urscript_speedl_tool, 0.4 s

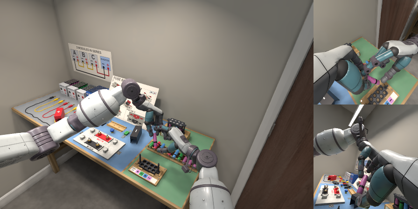R 31 573 645, -70 54 46, -19 -77 61, 56, tips 22 6 153, 21 110 155, 9 56 86. L 9 557 676, 6 91 -42, -79 -22 -57, 4, tips 21 -40 153, 25 -74 155, 9 -56 78. Base. Camera 1622, 2 50 86, 100 -4 0

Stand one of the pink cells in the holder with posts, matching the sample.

speedl(in_tool([-0.050, -0.029, -0.111, 0.09, -0.13, 0.30]), a=5) # right
rq_move(134) # right
set_thumb([0.000, 0.000, 0.000]) # right
set_index([0.000, 0.000, 0.000]) # right
set_middle([0.000, -0.002, 0.010]) # right
speedl(in_tool([-0.044, 0.013, 0.018, 0.04, -0.09, -0.02]), a=5) # left
rq_move(255) # left
set_thumb([0.000, 0.000, 0.000]) # left
set_index([0.000, 0.000, 0.000]) # left
set_middle([0.000, 0.000, 0.000]) # left
set_base([0.000, 0.000, 0.000])
